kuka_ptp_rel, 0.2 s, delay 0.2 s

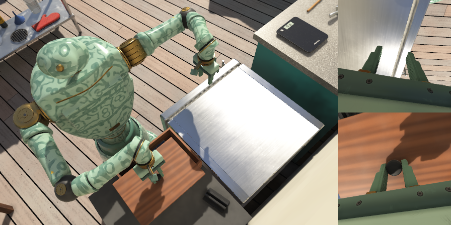R joints 87 10 -74 94 107 -126 120, 515 5 145, 29 1 -96, 2 -100 0, 29. L joints 139 96 -110 125 153 -141 -4, 323 440 213, 0 0 -100, -100 -1 0, 50. Torso joints 304. Base. Camera 827 -47 1177, -43 23 -87, 62 77 -10

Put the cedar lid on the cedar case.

R: PTP_REL {A1 0.56, A2 -1.30, A3 -2.27, A4 2.65, A5 0.63, A6 0.18, A7 4.70}
R: GRIP(19.1)
